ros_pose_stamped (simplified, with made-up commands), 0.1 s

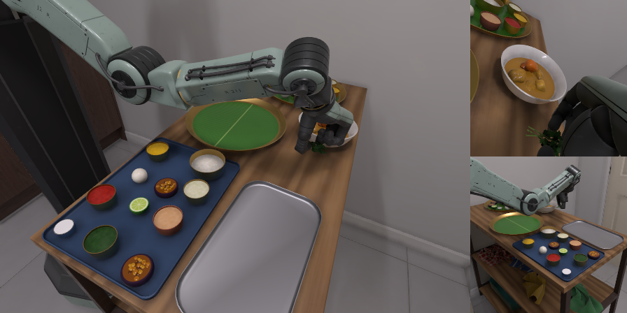R 730 329 78, -1 0 -100, 29 96 0, 13, tips 22 32 129, 23 76 130, 8 52 85, -13 49 75. Base. Camera 874 -172 456, -46 60 -65, 77 63 4
pose: {position: {x: 0.7295, y: 0.3289, z: 0.0776}, orientation: {x: -0.145, y: -0.989, z: 0.000, w: 0.004}}
gripper: {position: 0.0127}
thumb: {thumb_x: 0.0224, thumb_y: 0.0324, thumb_z: 0.1288}
index: {index_x: 0.0235, index_y: 0.0761, index_z: 0.1303}
middle: {middle_x: 0.0079, middle_y: 0.0523, middle_z: 0.0852}
ring: {ring_x: -0.0133, ring_y: 0.0489, ring_z: 0.0755}
base: {forward: 0.0000, left: 0.0000, turn_left: 0.000}

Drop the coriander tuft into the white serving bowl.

pose: {position: {x: 0.7213, y: 0.3817, z: 0.0784}, orientation: {x: -0.175, y: -0.985, z: -0.003, w: 0.001}}
gripper: {position: 0.0117}
thumb: {thumb_x: 0.0224, thumb_y: 0.0319, thumb_z: 0.1281}
index: {index_x: 0.0233, index_y: 0.0752, index_z: 0.1306}
middle: {middle_x: 0.0079, middle_y: 0.0523, middle_z: 0.0860}
ring: {ring_x: -0.0133, ring_y: 0.0491, ring_z: 0.0762}
base: {forward: 0.0000, left: 0.0000, turn_left: 0.001}
